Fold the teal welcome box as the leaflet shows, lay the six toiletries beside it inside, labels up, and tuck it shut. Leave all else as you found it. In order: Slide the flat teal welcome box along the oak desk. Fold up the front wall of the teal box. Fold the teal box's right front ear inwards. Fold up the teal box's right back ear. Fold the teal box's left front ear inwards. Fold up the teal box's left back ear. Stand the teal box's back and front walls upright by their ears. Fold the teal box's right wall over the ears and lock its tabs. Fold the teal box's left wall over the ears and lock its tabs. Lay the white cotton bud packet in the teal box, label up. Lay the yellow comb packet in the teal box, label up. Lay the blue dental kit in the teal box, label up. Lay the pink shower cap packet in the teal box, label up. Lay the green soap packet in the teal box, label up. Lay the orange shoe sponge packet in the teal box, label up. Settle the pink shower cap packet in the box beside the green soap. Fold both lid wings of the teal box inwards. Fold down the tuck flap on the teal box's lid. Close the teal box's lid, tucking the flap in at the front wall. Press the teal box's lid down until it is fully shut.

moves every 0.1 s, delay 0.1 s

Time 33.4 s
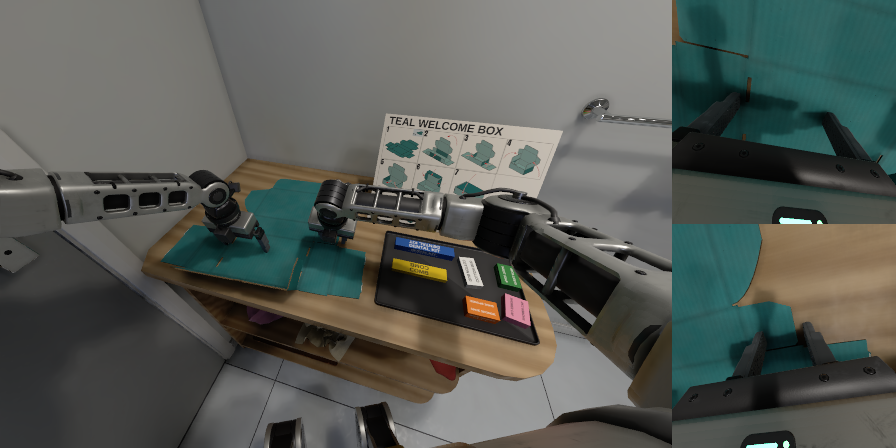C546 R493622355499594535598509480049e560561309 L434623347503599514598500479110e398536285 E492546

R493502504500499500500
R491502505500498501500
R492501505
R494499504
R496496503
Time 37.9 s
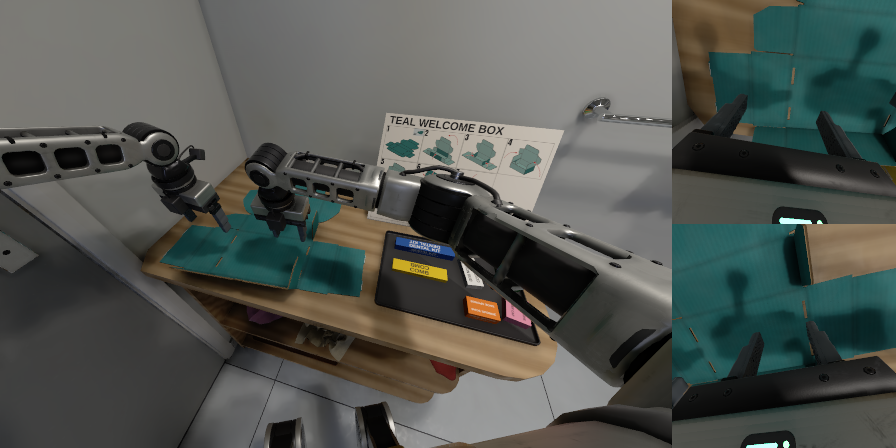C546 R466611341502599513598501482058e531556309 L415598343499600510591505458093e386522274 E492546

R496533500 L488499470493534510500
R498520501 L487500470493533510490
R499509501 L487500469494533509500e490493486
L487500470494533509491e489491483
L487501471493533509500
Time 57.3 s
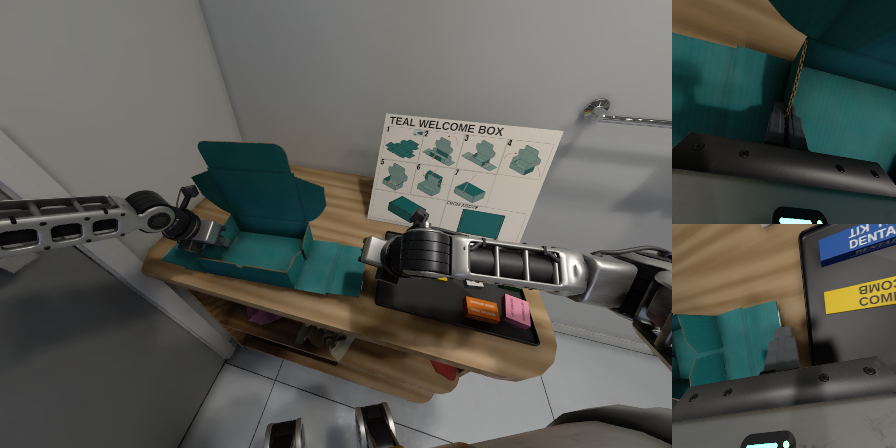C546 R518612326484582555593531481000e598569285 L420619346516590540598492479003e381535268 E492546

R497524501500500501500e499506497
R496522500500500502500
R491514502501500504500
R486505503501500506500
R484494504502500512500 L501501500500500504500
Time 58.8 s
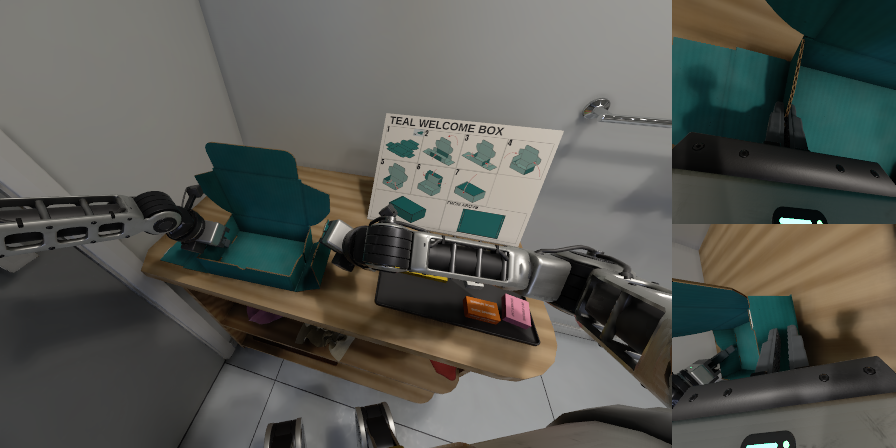C546 R490601333465573559582554482036e580574295 L421619346509590542598500479003e382534270 E492546

R473498505497499489522
R475504505498499488500
R477508505498500488510
R480512504497500488500e463494511
R483515503497500487497e466493508
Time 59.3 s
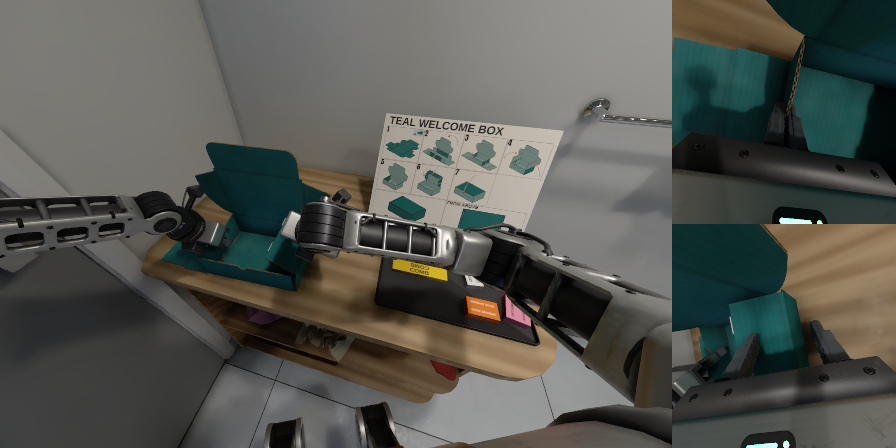C546 R475604336484582555593532480068e557572303 L421619346509590542598500479003e382534270 E492546

R489518502497499487500
R494519500496499487490
R498520500496500487500
R501519500497500487489
R505518499498500488500
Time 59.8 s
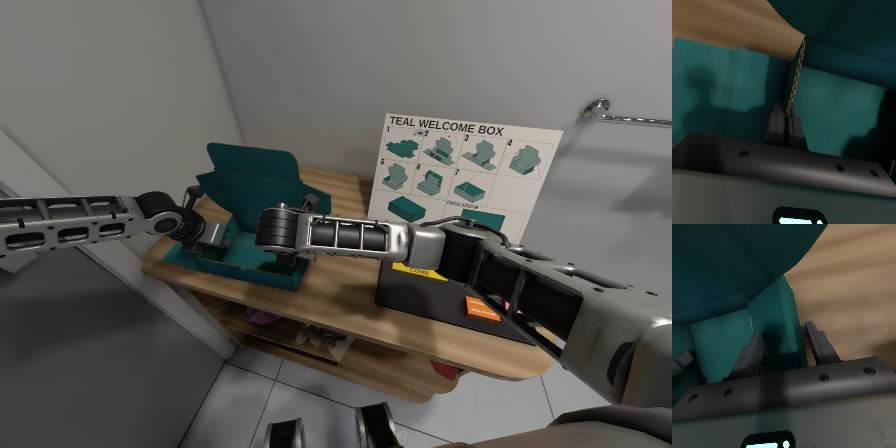C546 R473613336503586550597509479045e543571304 L421619346509590542598500479003e382534270 E492546

R508516499498500490483
R508514500
R508512501499500499484
R508508501499500499500
R507506501499500498490
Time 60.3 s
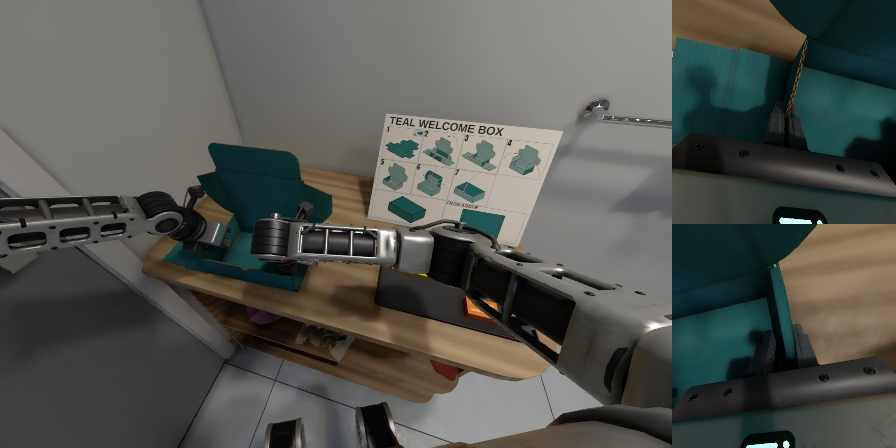C546 R475617336508586550598502480024e542572303 L421619346509591542598500479003e382534270 E492546

R506504501499500497490
R506502501499501497490
R505501501
R504500501
hold
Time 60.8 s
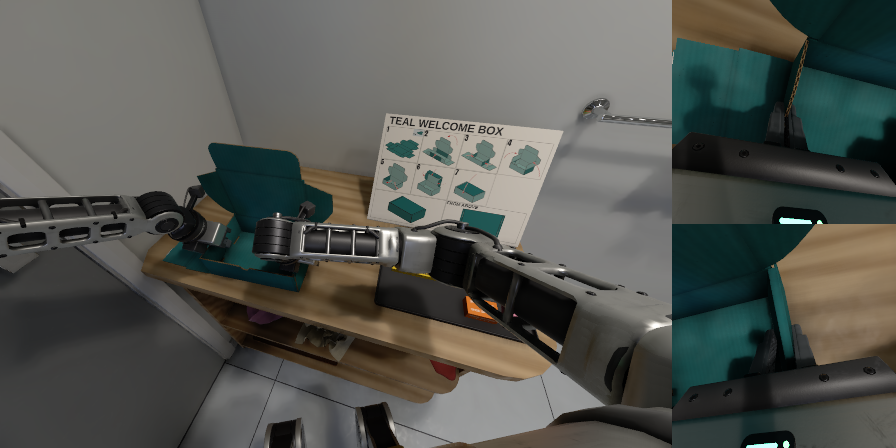C546 R476617336509587549598502480021e543572303 L422619346509591542598500480003e382534270 E492546

R504500501499500498490
hold
R503501500499500497490
R502501500500501497491
R502501500500501498491
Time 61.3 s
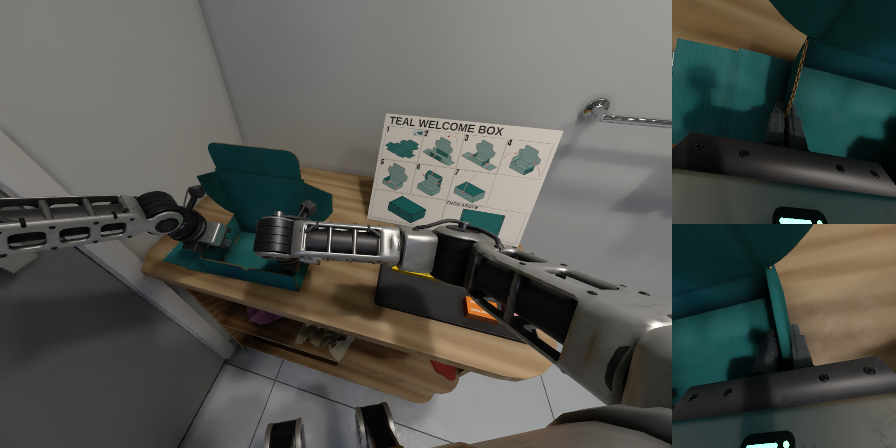C546 R476617336509587549598502480017e543572303 L421619346509591542598500480003e382534270 E492546

R502500500499500498491
R501498501499500498492
R500497501500500499493
R500497500500500499494
R500497500500500499495
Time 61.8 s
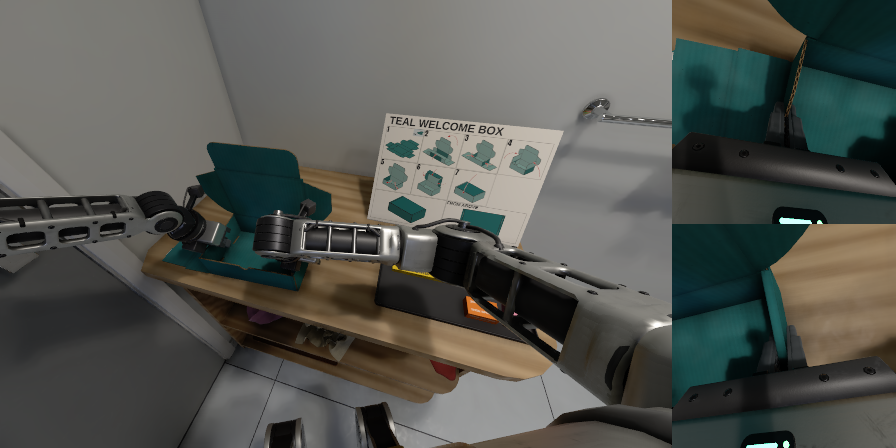C546 R477616336510587549598500479009e543572303 L421619346509591541598499479003e382534270 E492546

R499498500500500500495
hold
hold
R500504500501500500504e501499501
R500509500502500500500e501501500
R501512501503500500500e500504498
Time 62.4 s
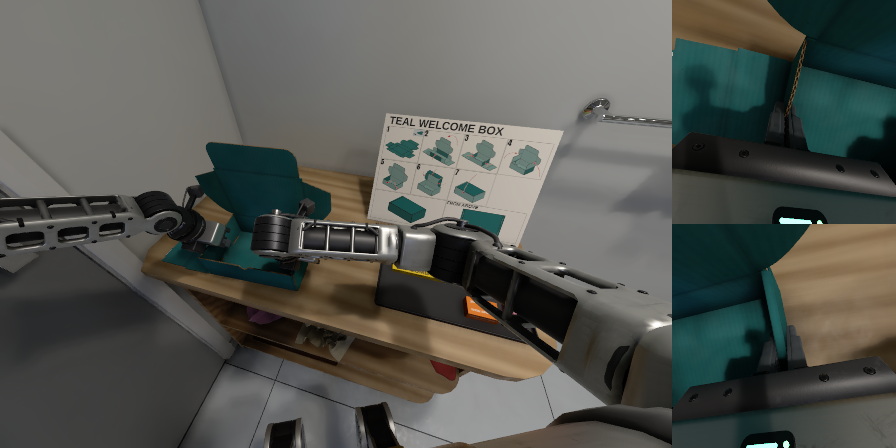C546 R476617336510587549598500479009e543571304 L421619346508591542598500480003e382534270 E492546

R501516500503500499500e500506496
R501520500503500499500e499507495
R501521500
R501520499
R501520500500500500504
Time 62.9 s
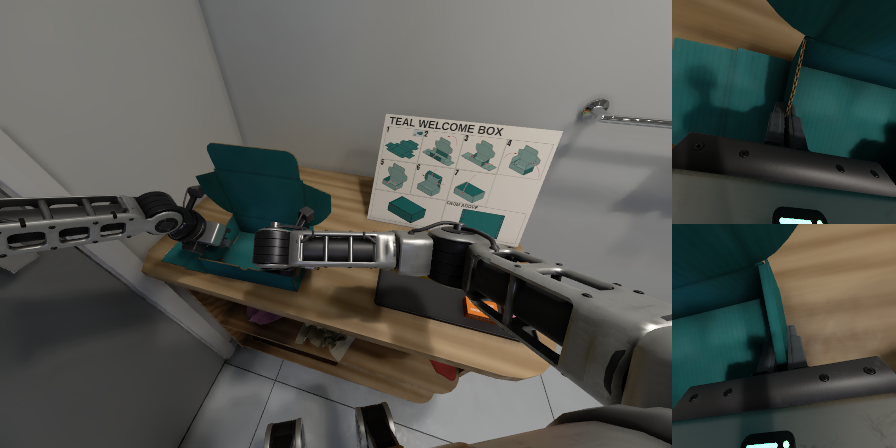C546 R476620336511584553598500480010e542573303 L421619346509591541598500479003e382534270 E492546

R502520500
R502520500
hold
hold
hold
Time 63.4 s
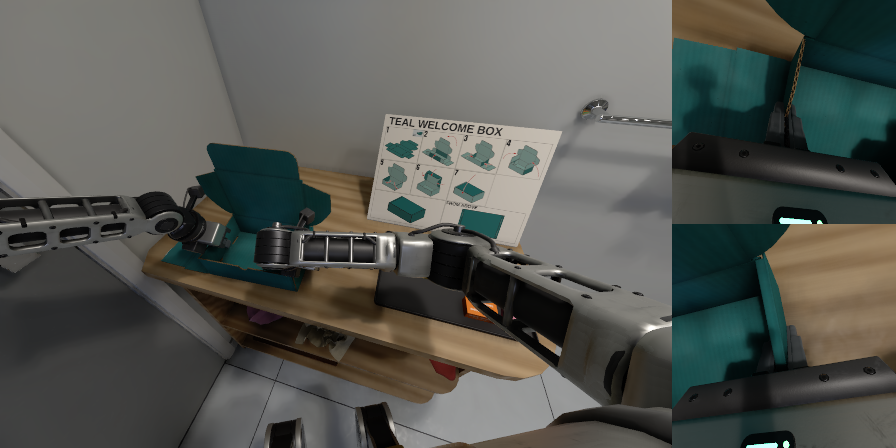C546 R476621336510585551598501479010e542573303 L421619346509591541598500479003e382534271 E492546

R502514501502500498490
R502509501
R502504501
R502499501 L500501501500500500522
R502498501
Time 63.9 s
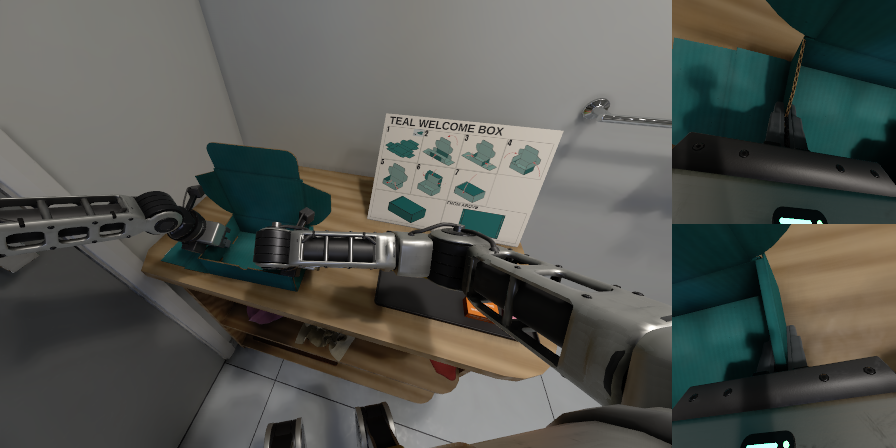C546 R476621336511585551598500479009e542573302 L421619345509591541598500479003e382534270 E492546

hold
hold
hold
R500500500501500500500
L500497499
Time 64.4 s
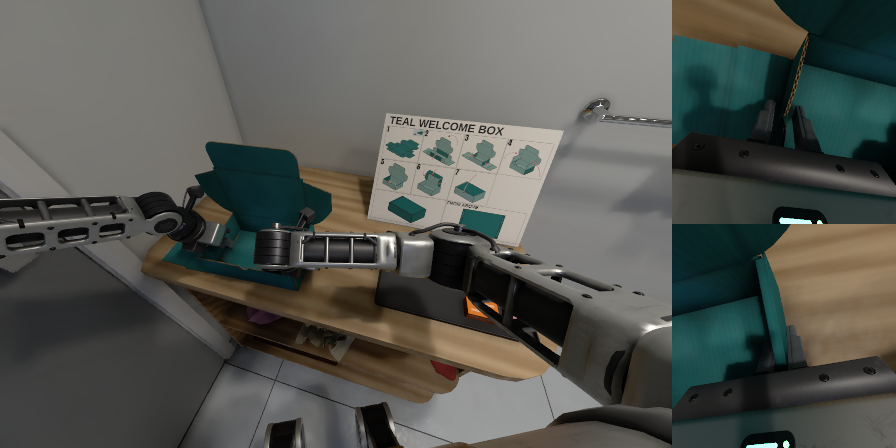C546 R477620336511584553598500480009e543573302 L421619345509591542598500479025e382534270 E492546

L498481492
R501500501500499500500 L496465484
R511500508500496500500 L495459481
R521500516500492500500 L495462482500499499492
R526501520500490500500e535491506 L492478490501493494500
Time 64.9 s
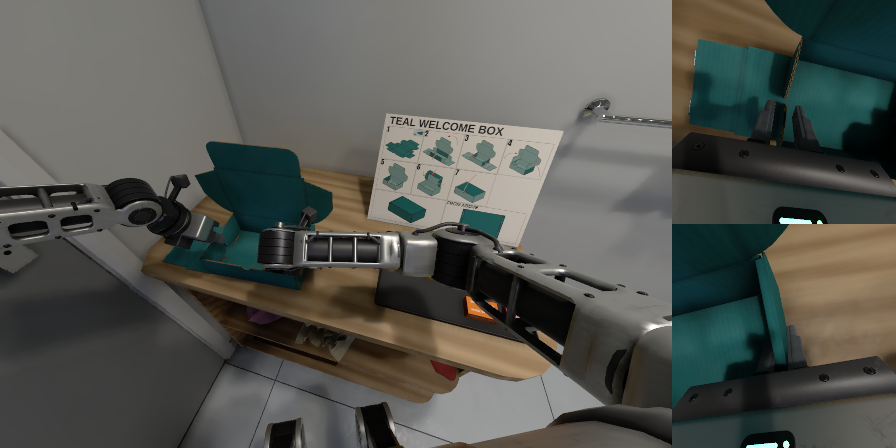C546 R480620338509584553599500484009e549572303 L420604339509590542598500480021e376527260 E492546

R526501520501489499500 L487496497502485489493
R526500520501489499500 L484504501503482487500
R527501520500490500500 L484504501504482486491e492505482
R527501520500490500500 L484504501504482486500
R526500520501490500500 L484503501503483487500
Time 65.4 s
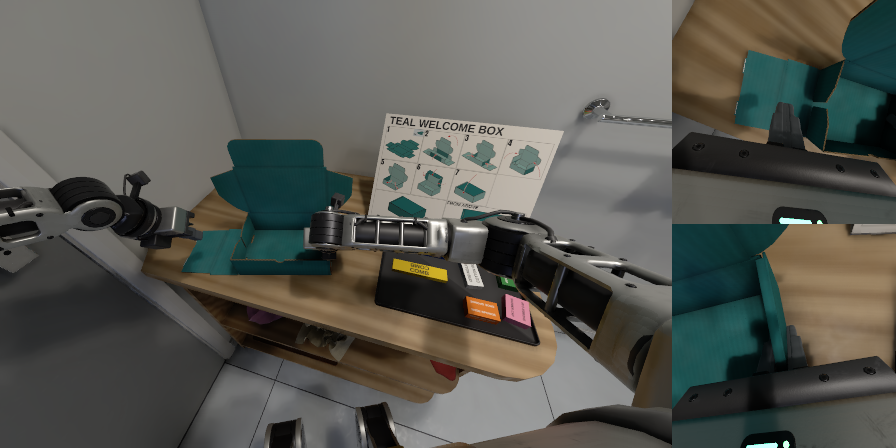C546 R496620350496584554600500507009e568567304 L411602337515584551597476511000e371530250 E492546

R526501520501490500500 L490502501502489492500
R525501519501490500500 L497503500
R516501512500494504500 L501515500
R506500504499498508500e516496495 L501528500
R501500501499500506500 L502530500
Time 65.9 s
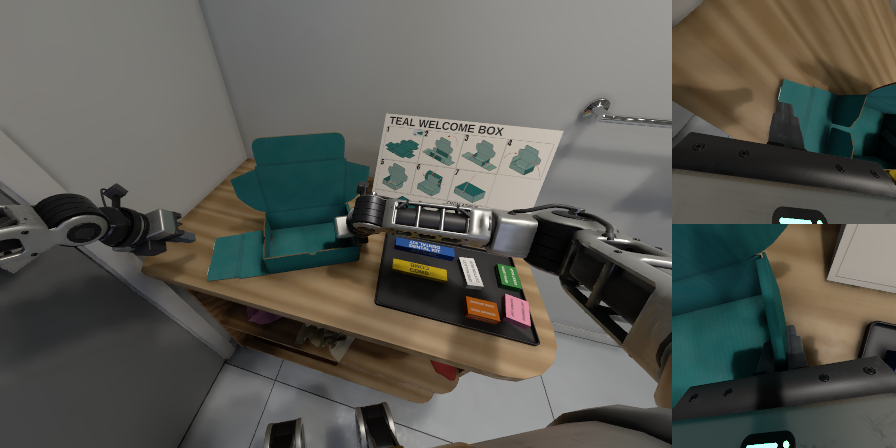C546 R506620358485584552598504520009e580563302 L409607337516582554593469519000e371533249 E492546

L503525501500500499500
L503522501
R499501499500500501500 L503521500500500499500
L508514501501500496500e503505506
R500501500501500500500 L514504503502500493500e503503506
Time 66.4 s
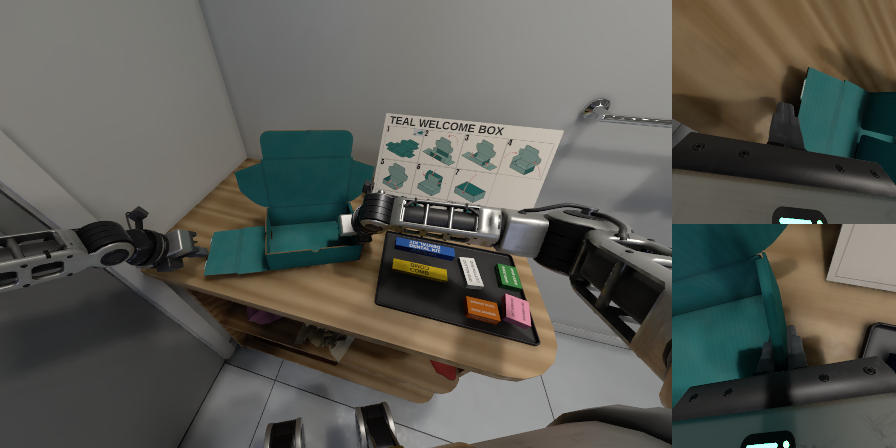C546 R506620358482584551598508520009e581563302 L411621338519581555592466519000e373538253 E492546

R500501500502500496500 L517494504502500488500e500500500
R499501500502500492500 L518488503503501483500e499498498
R496501499502500495500 L522485504504501482500e499499498
L523485505504500484500e500501500
L522480505502500490500
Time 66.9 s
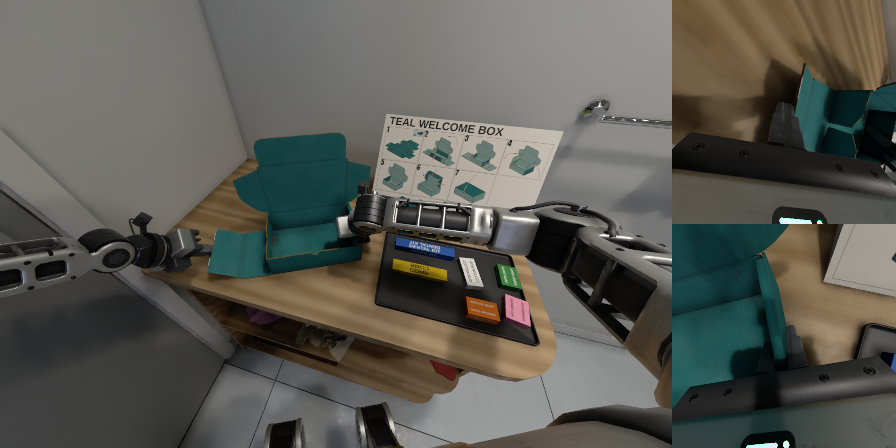C546 R506620358490584553598500520009e578563303 L420616340538571559581443517000e373538253 E492546

L522474504
L526473504500501501500
L530476505499501504512
L529482506499500506500
L528486506499500508525
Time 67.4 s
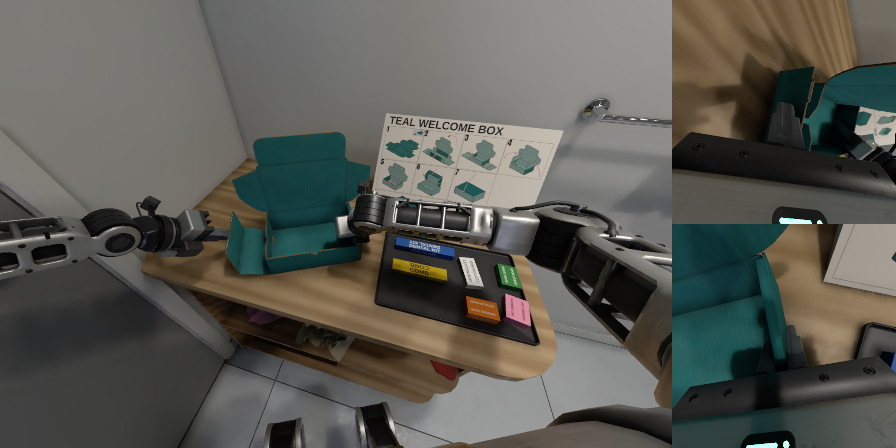C546 R506620358490584553598500520009e578563303 L433603342539571559580442516012e374532258 E492546

L527492506498500510500
L527498506498500511522
L525504506498500511500e520498529
L523508505498500511510e523498530
L520512504498500513500
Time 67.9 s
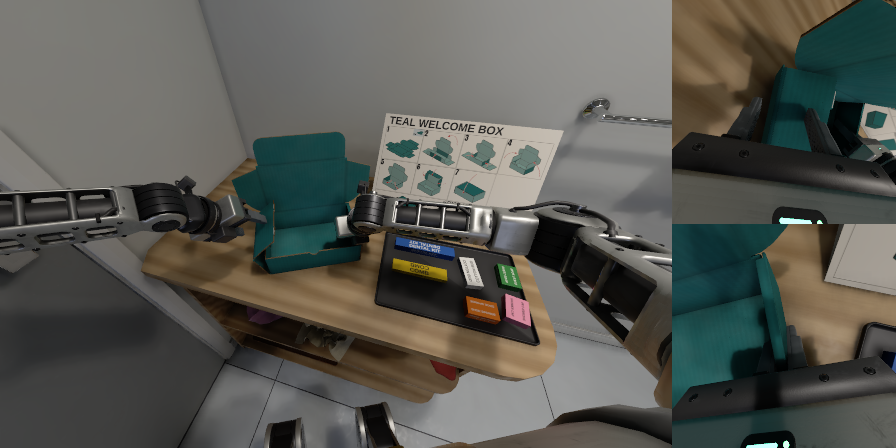C546 R506620358490584553598500520009e578563303 L447601345525579556589459518068e384531272 E492546

L517516503497500514497
L512519502497500513500
L506520501497500513489
L502520500497500514500
L498519499497500513489
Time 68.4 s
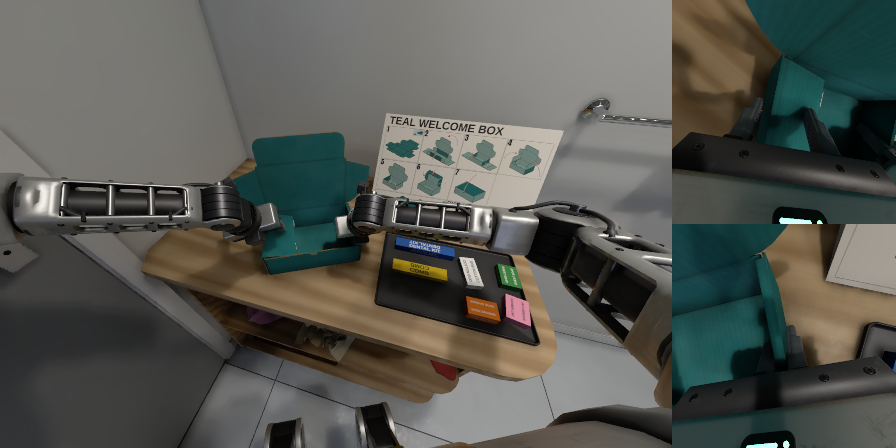C546 R506620358489584553598500520009e578563303 L454610347504585552597483520054e397533284 E492546

L495518499497500511500e517503511
L493516499498500510484e513503508
L492514499e507505504
L492511500499500502484
hold
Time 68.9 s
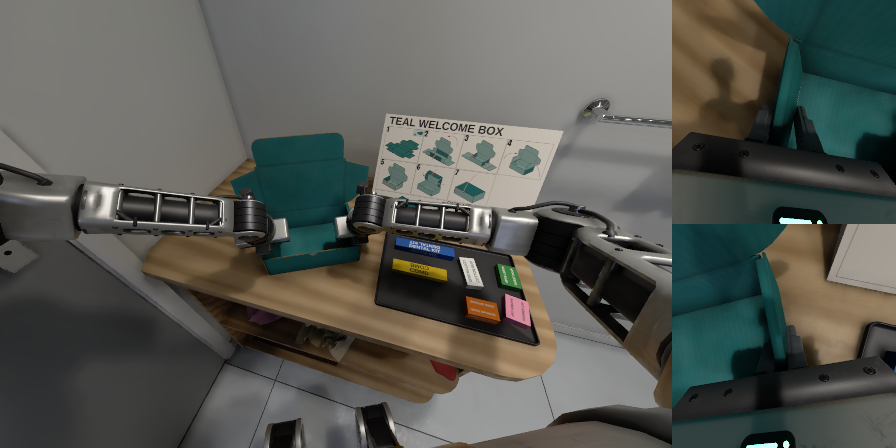C546 R505620357489585552598500520009e577563303 L452618346491586549598499520025e402535288 E492546

L493502500499499501490
L494500500499499502490
L495498501500500503490
L496497501500500503490
L497497501500499502490
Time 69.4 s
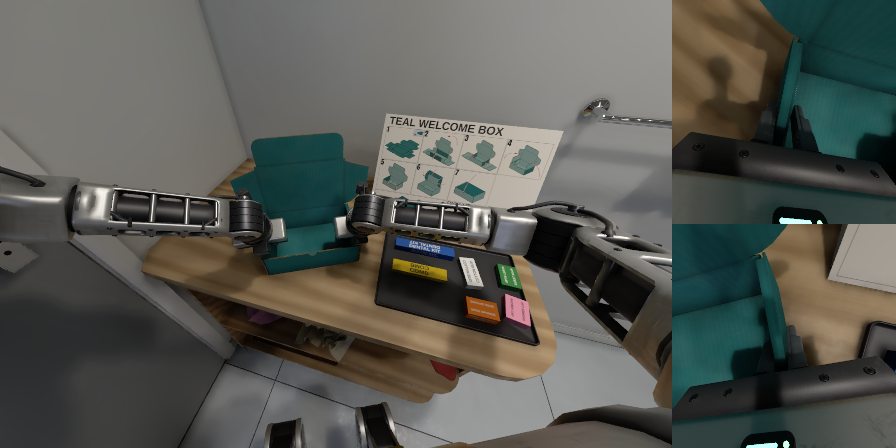C546 R505620357489584553598500520009e578563303 L451617346492587549598498519018e401535287 E492546

L498497501500499502491
L499497501500500502492
L499498501500500501494
L500499500500500500495
L500499500500500500495
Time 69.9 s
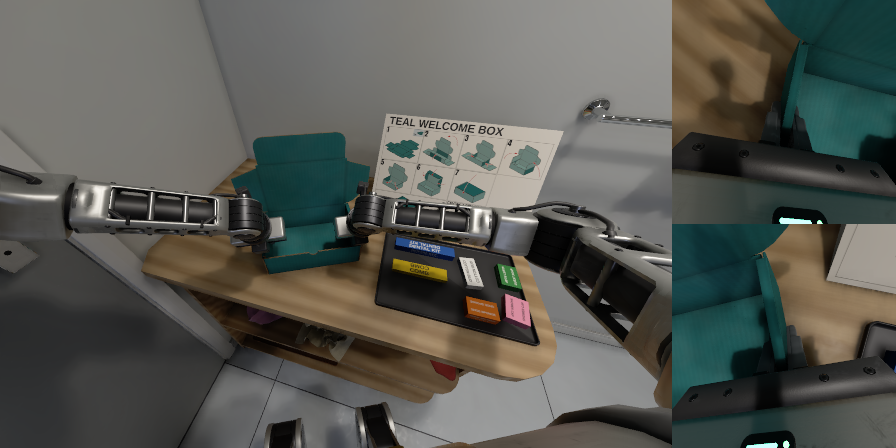C546 R505620358489584553598501520009e578563303 L450616346490587549598500520009e401534287 E492546

L500499501500500500495
hold
L500501500500500500504
L500505500501500500500
L500509500502500500500
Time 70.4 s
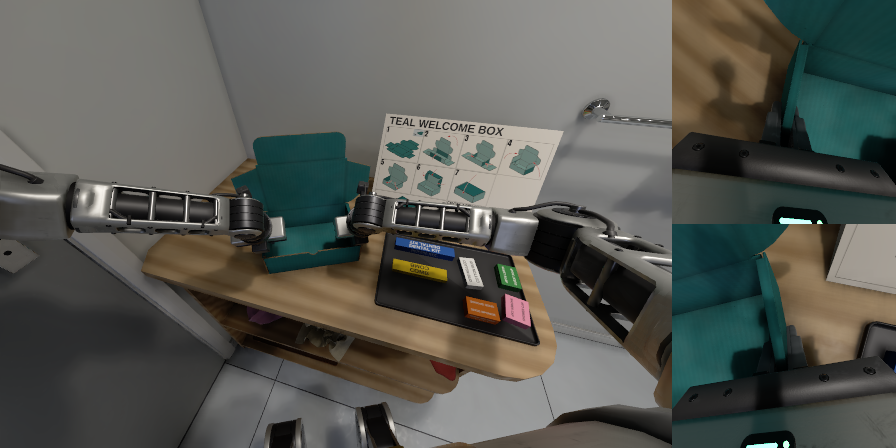C546 R505620358489584553598500520009e578563303 L450617347490586549598501520009e402535287 E492546

L500512500502500500500
L500517499502499500500
L500520498502499501500
L500522497
L500522497500499500500e505510502
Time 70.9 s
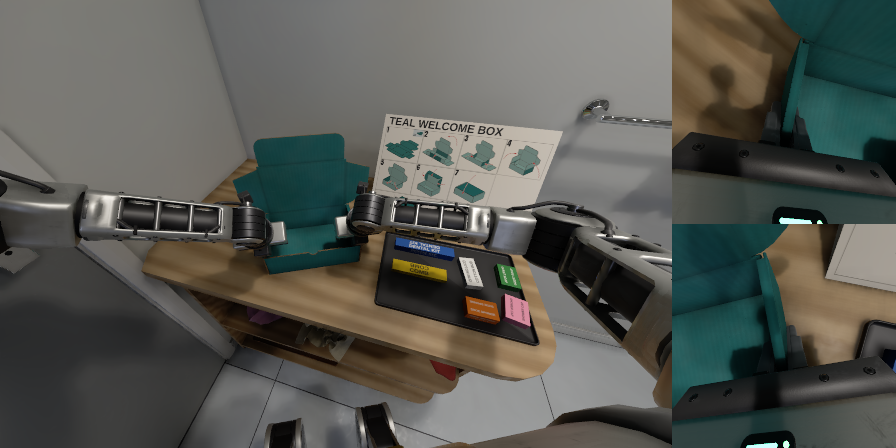C546 R506621358490585551598500519009e577563304 L450620348489584553598500519010e402538288 E492546

L499520497500499500504
L499521497
hold
hold
hold
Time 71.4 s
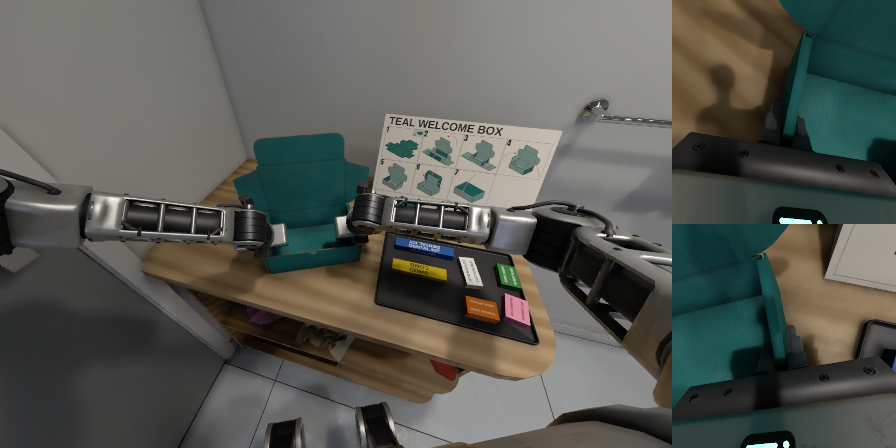C546 R506620358490585552598500519009e577563304 L450621348490585552598500519010e402537288 E492546

hold
R498499502503498500515 L499520498501499501514
hold
R499500502502499501500
hold
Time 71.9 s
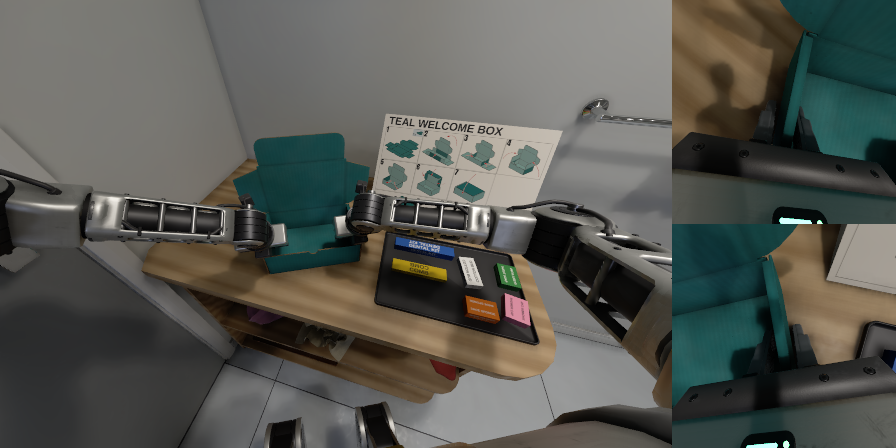C546 R505620358489584553598500520024e577563304 L451621348490585552598499520023e402537288 E492546

R501503502501500499500 L498517498502499503500
R501507502501500495500 L497514498502500506500
R502511502501500492500 L496511498502500509500
R503513502502500491500 L496511498501499511500
R503514502502500491500 L497512498501499510500
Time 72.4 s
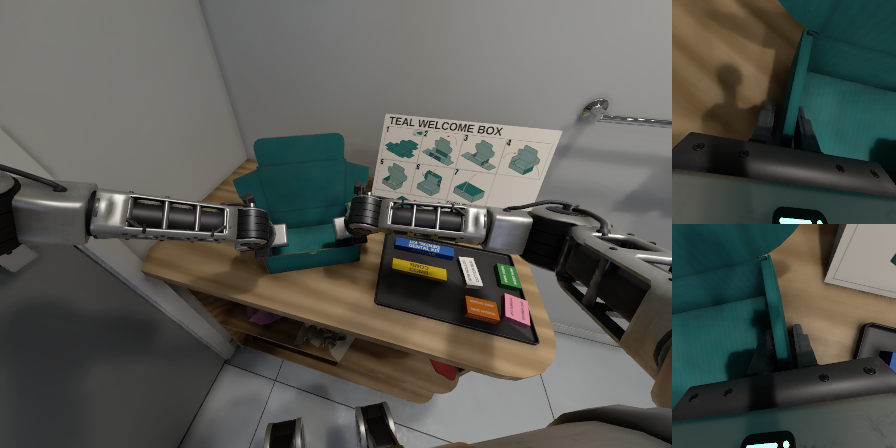C546 R506620358495584554598492521024e575563305 L449621347484585550598507519023e405537290 E492546

R502516501501500493500 L499513499501500508500
R501516501501501495500 L499514499501500507500
hold
R499516501502501498500
hold
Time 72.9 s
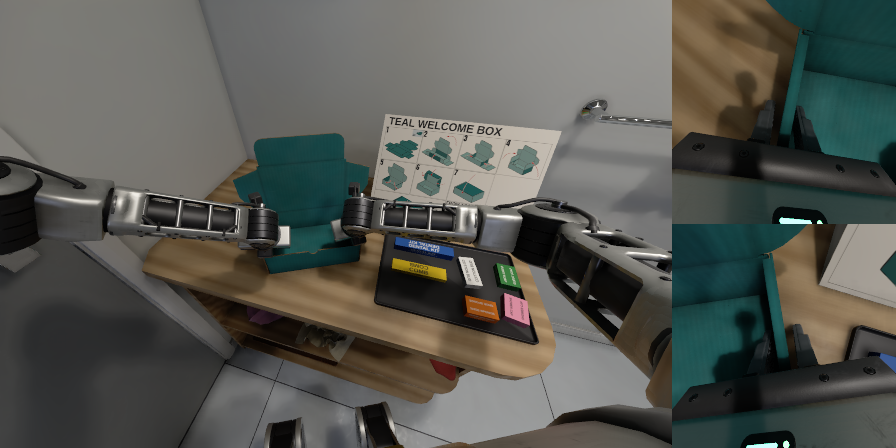C546 R507621359501583555596484522024e573563306 L449621348477584549597516518024e407537292 E492546

hold
R498502501500502505500 L501501498503498496500
R496489500499502510500 L503487497504498490500e484492492
R498472498500502508500 L504472493503498492500e484482492
R500461493499501505500e506493500 L505462486501500495500e486477492
R503461491497501503500e511482503 L503461483499502497500
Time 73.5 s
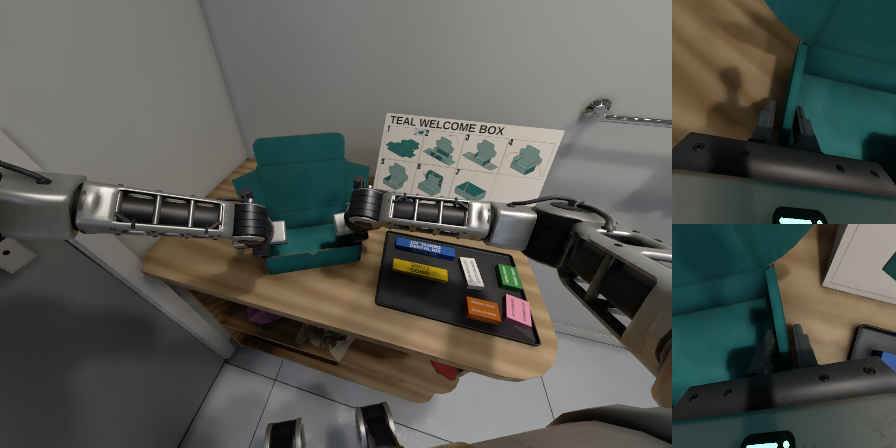C546 R506612357493585552598496521024e578560304 L451612344487585551598504520023e400530287 E492546

R509465489495502502505e514477503 L498462485497505498504
R526478485494504501500e525484493 L490465489497513499500
R543494481493505501505e536491482 L482469494497522499503
R552503480492507500500e540492476 L478474498497526500500
R554506480491507500506 L477477500497526501503
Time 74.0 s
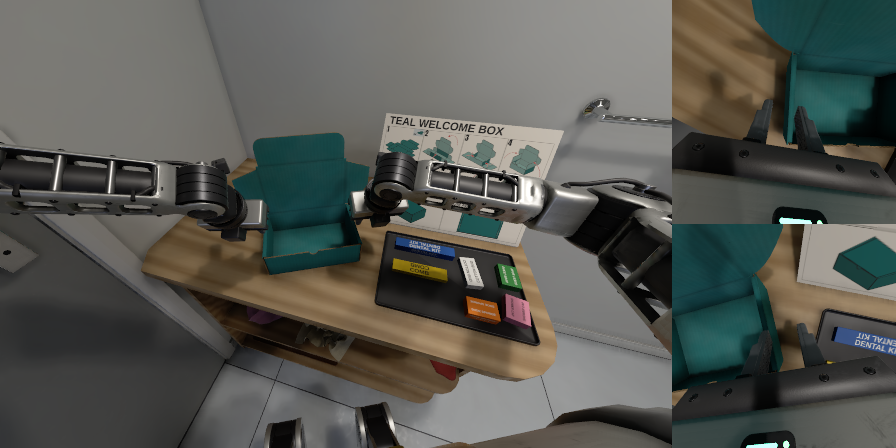C546 R520600349493590544599501514035e594552299 L445593338502588548600501495030e386518273 E492546

R554507480491507500500 L477479500497526501500
R554506480491507499505 L476479500498526501503
R553506479491507499500 L476478500498527501500
R553506479492507500505 L476479500498527501504
R553506480492507500500 L476480499498527501500
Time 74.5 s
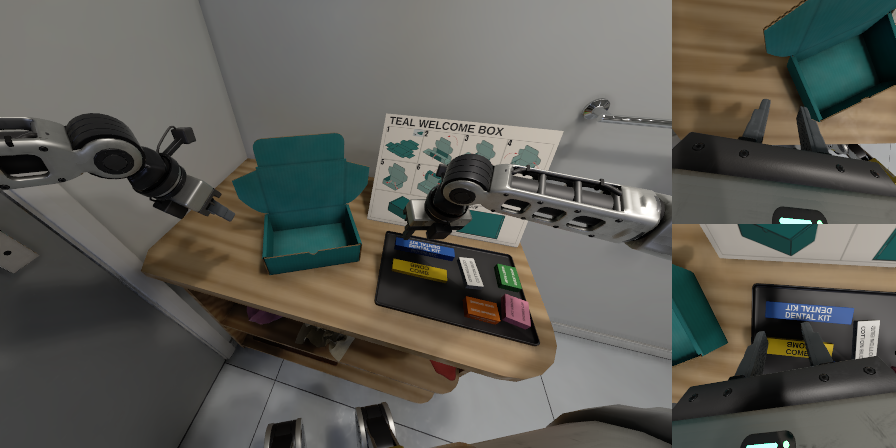C546 R553604336499596528600502499050e613545280 L431579337524590536582501443040e377517259 E492546

R553505480491507499506 L477481499498525501500
R553506480491507499500 L486488499499516500500
R549506481492507500500
R530503488495505500500
hold
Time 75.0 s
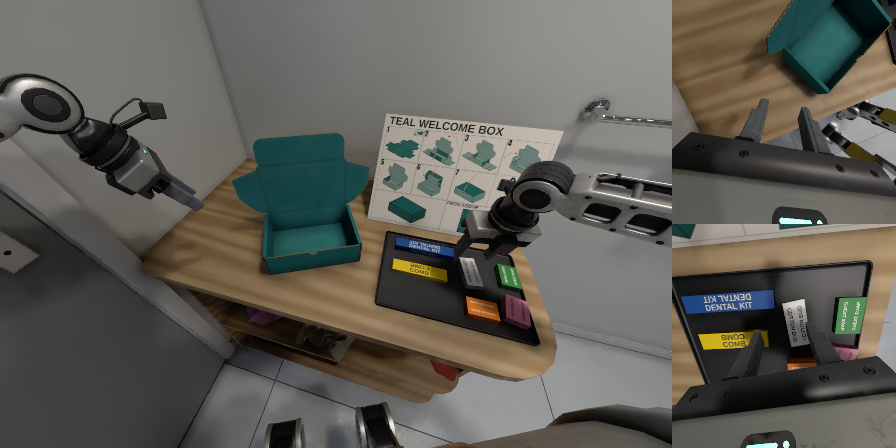C546 R578606327502599514599500487056e621537264 L425574337532590528566500425040e375518257 E492546

R500501500
hold
hold
hold
L500500501
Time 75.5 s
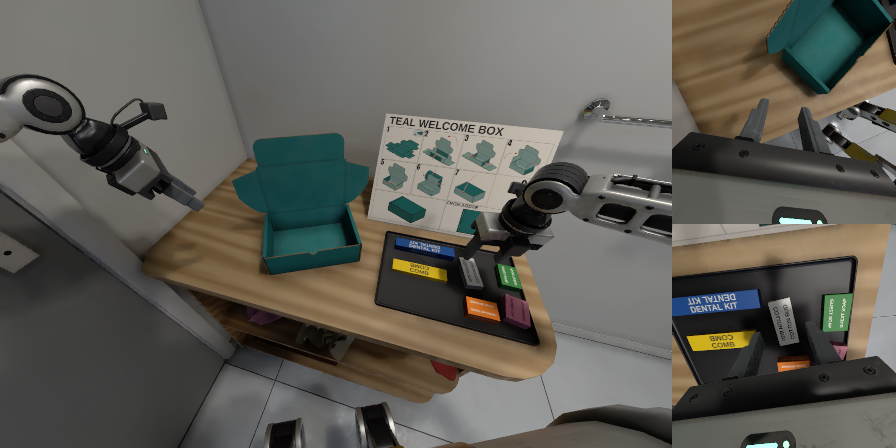C546 R578606327502599514599500487056e622537264 L425574337532591528566500425040e375518257 E492546

L500499501
L500499500
R500500499
hold
hold
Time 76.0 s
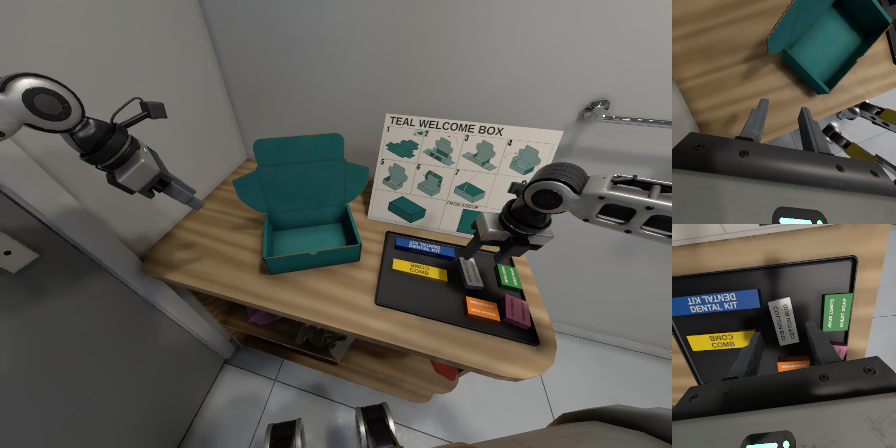C546 R578606327502599514599500487056e622537264 L425574337532591528566500425040e376518257 E492546

R499520501500499500500
R499537502
R499536502
R500526500
R500514500
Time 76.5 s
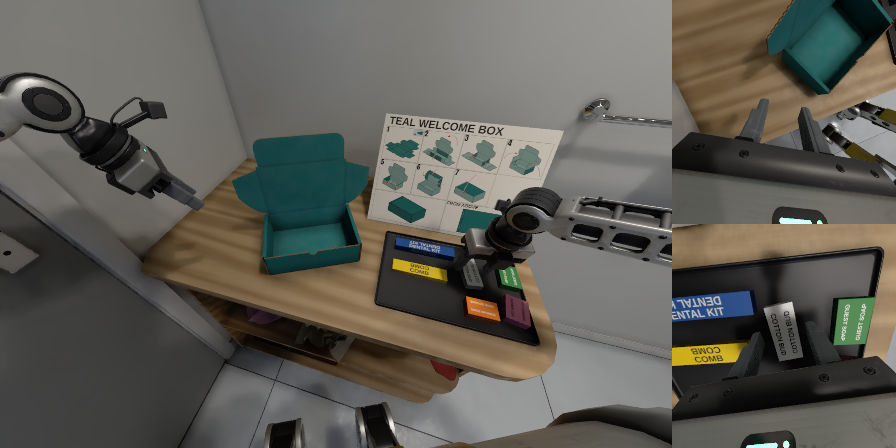C546 R578620327502599513599500488056e620542267 L425574337532591528566500425040e375518257 E492546

R500504500500500500472
hold
hold
hold
R500496500
